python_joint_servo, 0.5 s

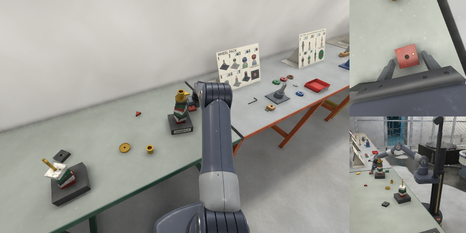R joints 17 68 46 11 45 -28, 739 -178 25, 38 3 -92, 7 -100 0, 75. Torso joints 537. Base. Camera 21 132 705, 69 -18 -71, -25 -97 0
arm.servo_j([0.301, 1.185, 0.806, 0.195, 0.793, -0.485])
arm.gripper.move(0.075)
torso.move(0.537)
base.move(0.000, 0.000, 0.000)

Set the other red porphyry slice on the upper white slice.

arm.servo_j([0.298, 1.205, 0.792, 0.196, 0.781, -0.487])
arm.gripper.move(0.044)
